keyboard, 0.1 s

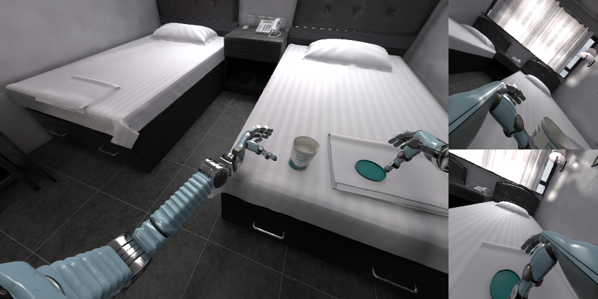R 529 409 388, -19 95 24, 62 -7 78, 108, tips 16 23 127, 25 155 127, 7 155 127, -12 156 122, -28 155 103. L 163 434 465, 98 21 -7, -7 0 -100, 108, tips 16 -23 126, 25 -155 128, 6 -155 128, -11 -156 123, -27 -154 104. Camera 543, 0 71 71, 100 0 0

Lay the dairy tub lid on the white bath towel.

esc
